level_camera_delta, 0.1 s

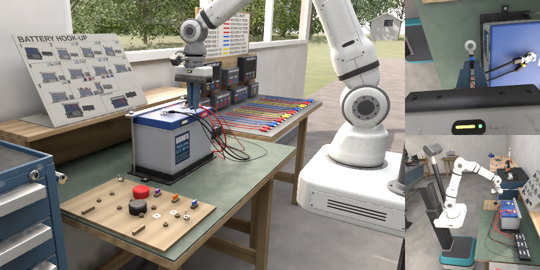R -27 232 1071, -1 100 -1, -86 0 51, 7. Base. Camera 487, 0 30 96, 100 -1 0

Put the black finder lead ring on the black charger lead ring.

R458481551500497500493
